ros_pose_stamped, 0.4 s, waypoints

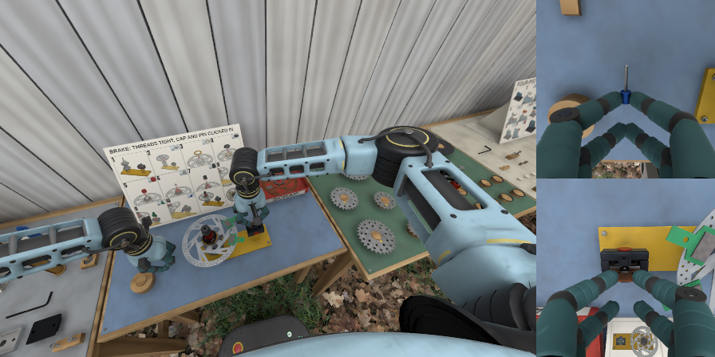R 431 -29 879, 0 0 -100, -11 99 0, 13, tips 19 -15 131, 19 15 131, -19 16 131, -19 -15 131. L 372 250 814, 0 0 -100, 11 -99 0, 5, tips 19 10 132, 19 -10 131, -19 -5 130, -19 5 130. Base. Camera 130 -15 1402, 64 -14 -76, -21 -98 0
right_pose: {position: {x: 0.4306, y: -0.0290, z: 0.8790}, orientation: {x: -0.056, y: 0.998, z: -0.001, w: 0.002}}
right_gripper: {position: 0.0129}
right_thumb: {thumb_x: 0.0186, thumb_y: -0.0145, thumb_z: 0.1314}
right_index: {index_x: 0.0186, index_y: 0.0145, index_z: 0.1314}
right_middle: {middle_x: -0.0186, middle_y: 0.0161, middle_z: 0.1310}
right_ring: {ring_x: -0.0186, ring_y: -0.0147, ring_z: 0.1314}
left_pose: {position: {x: 0.3723, y: 0.2505, z: 0.8137}, orientation: {x: -0.998, y: -0.057, z: -0.001, w: 0.000}}
left_gripper: {position: 0.0046}
left_thumb: {thumb_x: 0.0185, thumb_y: 0.0103, thumb_z: 0.1317}
left_index: {index_x: 0.0186, index_y: -0.0105, index_z: 0.1312}
left_middle: {middle_x: -0.0186, middle_y: -0.0051, middle_z: 0.1302}
left_ring: {ring_x: -0.0186, ring_y: 0.0053, ring_z: 0.1299}
base: {forward: 0.0000, left: 0.0000, turn_left: 0.000}

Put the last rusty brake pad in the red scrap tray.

right_pose: {position: {x: 0.4304, y: -0.0291, z: 0.8855}, orientation: {x: -0.056, y: 0.998, z: -0.001, w: 0.002}}
right_gripper: {position: 0.0108}
right_thumb: {thumb_x: 0.0186, thumb_y: -0.0135, thumb_z: 0.1314}
right_index: {index_x: 0.0186, index_y: 0.0135, index_z: 0.1314}
right_middle: {middle_x: -0.0186, middle_y: 0.0131, middle_z: 0.1310}
right_ring: {ring_x: -0.0186, ring_y: -0.0137, ring_z: 0.1314}
left_pose: {position: {x: 0.3723, y: 0.2507, z: 0.8137}, orientation: {x: -0.998, y: -0.057, z: -0.001, w: 0.001}}
left_gripper: {position: 0.0000}
left_thumb: {thumb_x: 0.0185, thumb_y: -0.0044, thumb_z: 0.1253}
left_index: {index_x: 0.0186, index_y: 0.0157, index_z: 0.1157}
left_middle: {middle_x: -0.0186, middle_y: 0.0140, middle_z: 0.1191}
left_ring: {ring_x: -0.0186, ring_y: -0.0131, ring_z: 0.1190}
base: {forward: 0.0000, left: 0.0001, turn_left: 0.000}
